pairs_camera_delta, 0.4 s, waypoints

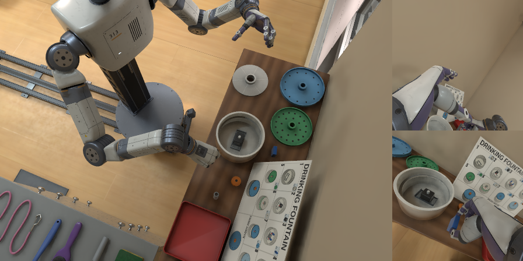R 46 87 1092, 9 21 97, 92 36 -16, 19, tips 15 23 124, 15 69 125, 7 45 62, -10 42 56, -22 41 51. L 183 -309 979, -45 83 -33, -80 -21 56, 96, tips 15 12 123, 21 -106 124, 4 -106 125, -13 -107 122, -28 -104 102. Base. Camera 1177, -4 -34 -94

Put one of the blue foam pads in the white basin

R: position x=+49 y=-59 z=-38 rotation rx=+0.0 ry=-0.2 rz=-0.2 grip=-15 thumb thumb_x=+2 thumb_y=+12 thumb_z=-3 index index_x=+2 index_y=-12 index_z=-3 middle middle_x=+0 middle_y=+0 middle_z=+0 ring ring_x=+0 ring_y=+0 ring_z=+0 little little_x=+0 little_y=+0 little_z=+0 | L: position x=+0 y=+0 z=+0 | base forward=+0 left=+0 turn_left=+0.0
